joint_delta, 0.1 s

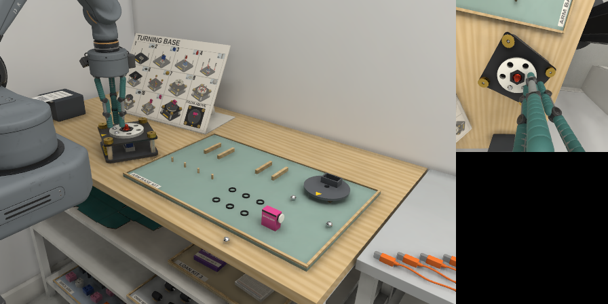R joints -88 71 37 99 -14 52 41, 438 270 904, 0 0 -100, -61 -79 0, 21. Torso joints 754. Camera -171 -648 1319, 69 58 -43, 64 -77 1

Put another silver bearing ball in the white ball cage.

R517515441527489540466504
